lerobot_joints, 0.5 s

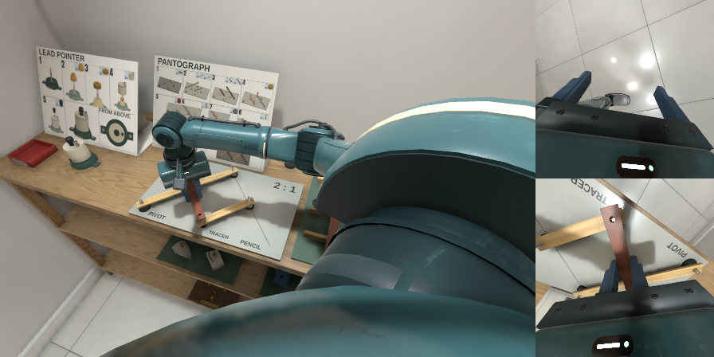R joints 50 36 -54 79 58 -92 -124, 519 -254 906, 0 0 -100, 40 92 0, 21. L joints 28 6 -119 30 66 -59 138, 200 254 547, -31 47 -82, 92 -6 -38, 110. Torso joints 498. Base. Head -48 46. Camera 82 -60 1427, 46 -52 -72, -75 -66 0
{"right_j1.pos": 49.7, "right_j2.pos": 36.3, "right_j3.pos": -54.4, "right_j4.pos": 79.0, "right_j5.pos": 57.6, "right_j6.pos": -91.9, "right_j7.pos": -124.4, "right_grip.pos": 19, "left_j1.pos": 28.2, "left_j2.pos": 5.9, "left_j3.pos": -118.6, "left_j4.pos": 29.9, "left_j5.pos": 65.8, "left_j6.pos": -58.8, "left_j7.pos": 137.8, "left_grip.pos": 100, "t1.pos": 498.4, "forward.pos": 0.0, "left.pos": 0.0, "turn_left.pos": 0.0, "pan.pos": -48.5, "tilt.pos": 46.4}

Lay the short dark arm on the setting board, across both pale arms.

{"right_j1.pos": 49.5, "right_j2.pos": 35.9, "right_j3.pos": -54.6, "right_j4.pos": 77.9, "right_j5.pos": 57.3, "right_j6.pos": -91.1, "right_j7.pos": -124.8, "right_grip.pos": 0, "left_j1.pos": 28.2, "left_j2.pos": 5.8, "left_j3.pos": -118.6, "left_j4.pos": 29.8, "left_j5.pos": 65.8, "left_j6.pos": -58.8, "left_j7.pos": 137.7, "left_grip.pos": 100, "t1.pos": 498.4, "forward.pos": -0.1, "left.pos": 0.0, "turn_left.pos": 0.0, "pan.pos": -48.5, "tilt.pos": 46.4}
